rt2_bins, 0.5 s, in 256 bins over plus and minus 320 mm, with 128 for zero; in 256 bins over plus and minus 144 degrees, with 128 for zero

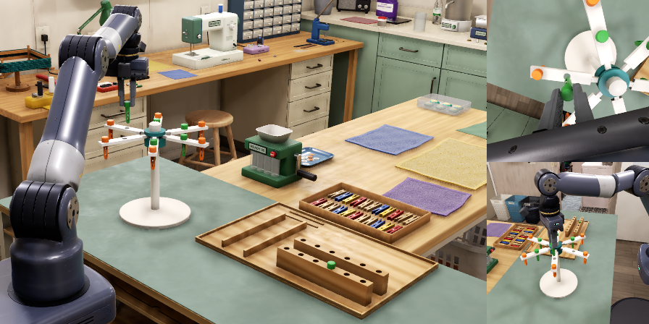R 557 340 315, 0 0 -100, 65 -76 0, 17. Base. Camera -689 -1161 869, 71 61 -35, 66 -75 4

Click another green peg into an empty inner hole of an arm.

0 127 128 121 128 128 128 237 128 128 128
